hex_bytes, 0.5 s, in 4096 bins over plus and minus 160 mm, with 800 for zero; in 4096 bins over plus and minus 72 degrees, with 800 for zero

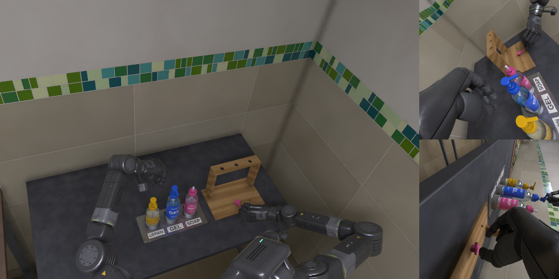R 338 1331 882, -32 57 75, -92 0 -40, 11, tips 15 29 125, 16 66 126, 6 44 74, -10 41 66, -21 39 59. L -50 1120 837, 11 99 12, -80 16 -57, 3, tips 15 -38 124, 24 -56 125, 6 -56 125, -10 -40 66, -22 -39 60. Base. Camera 1382, 10 71 69, 99 -13 0

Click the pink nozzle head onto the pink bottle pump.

80F7F7902800800800E368008008008008008008008008008008008008008008008017FB801800800800F92800800800800800800800800800800800800800800800800800800
